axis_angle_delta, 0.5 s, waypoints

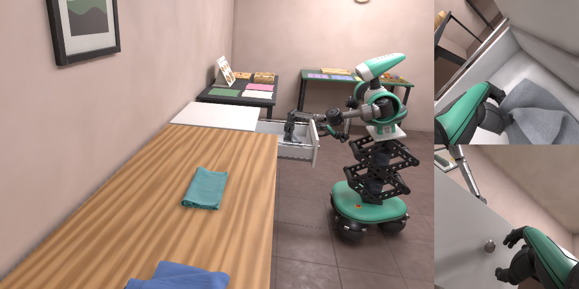R 402 -230 673, 95 1 -32, 32 -2 95, 51, tips 15 14 125, 24 79 125, 6 80 125, -10 40 66, -21 39 59. L 614 -112 645, 7 20 -98, 1 98 20, 8, tips 14 -32 124, 24 -55 125, 6 -55 124, -11 -43 56, -22 -42 51. Base. Camera 714 2281 1540, 18 -90 -39, -98 -21 3

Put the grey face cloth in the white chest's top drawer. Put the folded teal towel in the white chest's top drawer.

right position: 0.0 0.0 0.0; rotation: -0.08 1.00 0.02 0.2; gripper: 5.1; thumb: 0.0 0.0 0.0; index: 0.0 0.0 0.0; middle: 0.0 0.0 0.0; little: 0.1 -0.1 -0.1
left position: 0.0 0.0 0.0; gripper: 3.4; thumb: 0.1 1.1 0.0; index: 0.0 -1.7 0.0; middle: 0.0 -1.7 0.1; ring: 0.1 0.2 1.0; little: 0.1 0.2 0.7
base: 0.0 0.0 0.0
